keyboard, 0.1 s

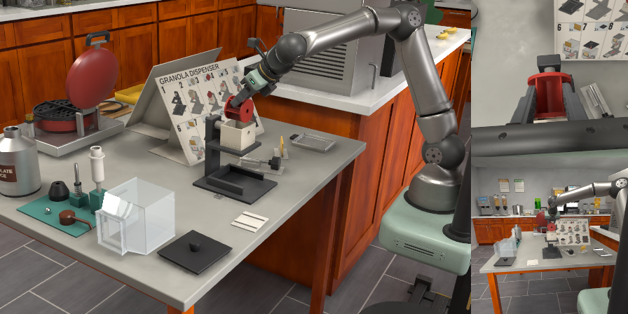R 28 442 1388, -56 75 36, 54 0 84, 34. Base. Camera 709, 2 41 91, 100 -4 0

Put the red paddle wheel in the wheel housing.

> f10 x10
